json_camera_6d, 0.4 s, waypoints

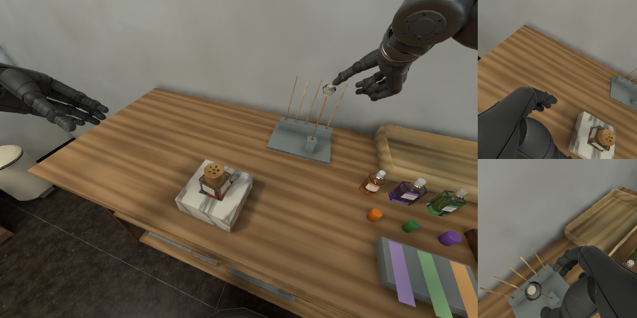R 263 -177 441, -37 10 93, 93 6 36, 58, tips 15 10 124, 24 83 125, 7 83 125, -10 40 66, -21 40 59. L -268 -75 328, 75 50 42, 22 41 -88, 96, tips 15 12 123, 21 -106 124, 4 -106 125, -13 -107 122, -28 -104 102. Base. Head -4 36. Camera 458, 1 -69 -72
{"right": {"position": [0.263, -0.177, 0.441], "rotation": [0.020, -0.993, 0.113, 0.930, 0.060, 0.362], "gripper": 0.058, "thumb": [0.015, 0.010, 0.124], "index": [0.024, 0.083, 0.125], "middle": [0.007, 0.083, 0.125], "ring": [-0.010, 0.040, 0.066], "little": [-0.021, 0.040, 0.059]}, "left": {"position": [-0.268, -0.075, 0.328], "rotation": [0.618, -0.761, -0.195, 0.225, 0.409, -0.885], "gripper": 0.096, "thumb": [0.015, 0.012, 0.123], "index": [0.021, -0.106, 0.124], "middle": [0.004, -0.106, 0.125], "ring": [-0.013, -0.107, 0.122], "little": [-0.028, -0.104, 0.102]}, "base": [0.000, 0.000, 0.000], "head": [-0.077, 0.632]}

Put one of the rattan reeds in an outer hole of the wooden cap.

{"right": {"position": [0.338, -0.191, 0.505], "rotation": [0.082, -0.995, -0.064, 0.897, 0.046, 0.440], "gripper": 0.059, "thumb": [0.015, 0.010, 0.124], "index": [0.024, 0.083, 0.125], "middle": [0.007, 0.084, 0.125], "ring": [-0.010, 0.040, 0.066], "little": [-0.021, 0.040, 0.059]}, "left": {"position": [-0.268, -0.075, 0.328], "rotation": [0.618, -0.761, -0.195, 0.225, 0.409, -0.885], "gripper": 0.096, "thumb": [0.015, 0.012, 0.123], "index": [0.021, -0.106, 0.124], "middle": [0.004, -0.106, 0.125], "ring": [-0.013, -0.107, 0.122], "little": [-0.028, -0.104, 0.102]}, "base": [0.000, 0.000, 0.000], "head": [-0.077, 0.632]}
